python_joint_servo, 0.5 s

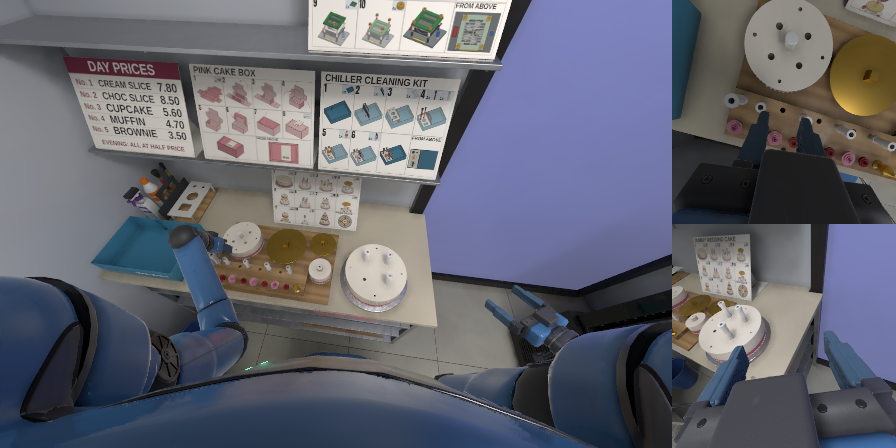R joints 78 0 107 70 -111 -81, 332 -464 291, 81 42 -40, 46 -89 0, 94. L joints 36 9 98 11 -90 -32, 487 461 185, 34 1 -94, 4 -100 0, 36. Torso joints 845. Base. Camera 103 5 940, 58 4 -82, 7 -100 0
right.servo_j([1.368, -0.009, 1.871, 1.225, -1.929, -1.405])
right.gripper.move(0.094)
left.servo_j([0.634, 0.164, 1.705, 0.194, -1.576, -0.559])
left.gripper.move(0.036)
torso.move(0.845)
base.move(0.000, 0.000, 0.000)

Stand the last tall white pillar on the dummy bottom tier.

right.servo_j([1.369, -0.007, 1.869, 1.225, -1.930, -1.406])
left.servo_j([0.755, 0.304, 1.405, 0.200, -1.420, -0.616])
left.gripper.move(0.037)
